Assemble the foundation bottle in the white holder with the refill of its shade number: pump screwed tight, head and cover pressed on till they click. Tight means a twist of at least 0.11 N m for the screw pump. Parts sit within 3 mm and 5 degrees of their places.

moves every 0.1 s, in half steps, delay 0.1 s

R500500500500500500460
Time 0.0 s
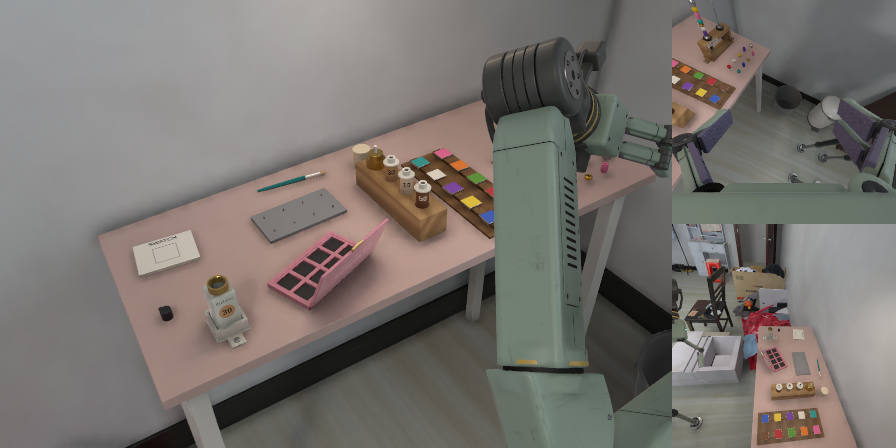C540 R573604405557564551577480439120e539625306

R497500503500496500460
R490500507499490502460
R482500512498482505460
R475500517499476508460
R471500522499470508460
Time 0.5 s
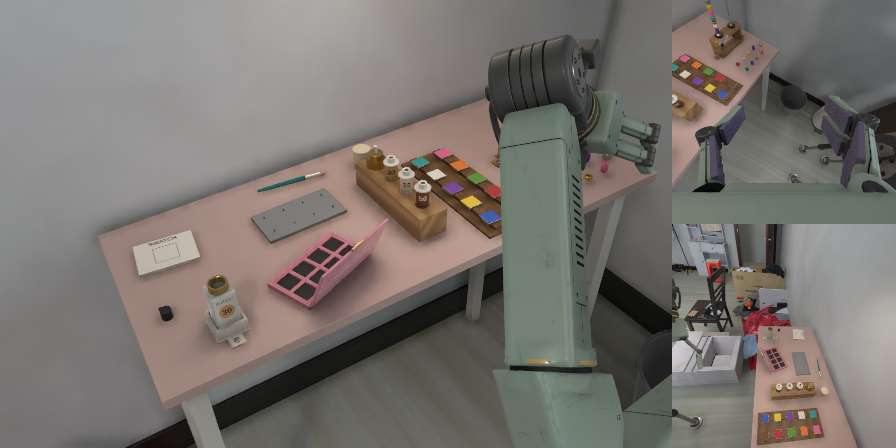C540 R570604407549566557584482448087e541622304

R465502524499466508460
R465502524499466508460
R466500522499466508460
R466500522498464510467
R466500522500466511500
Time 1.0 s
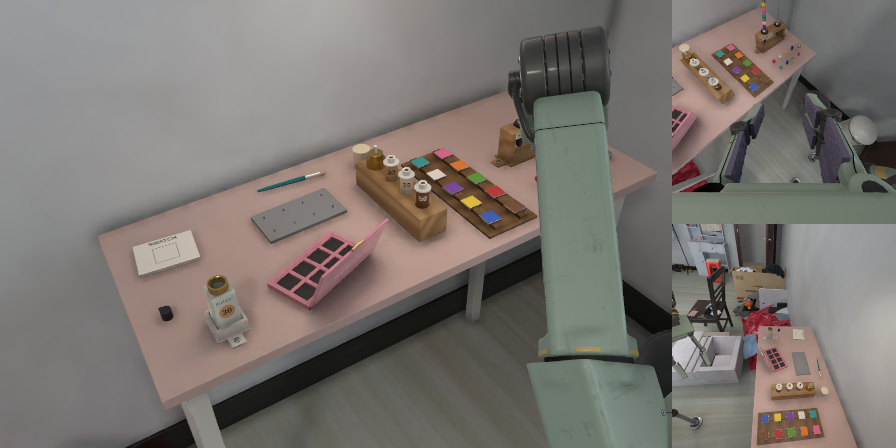C540 R561605413525570567596488476041e546613298

R465500524500466511500
R465500524498466510500e527444484
R466500522498464510500
R467500520499466508500
R469500519499470508500
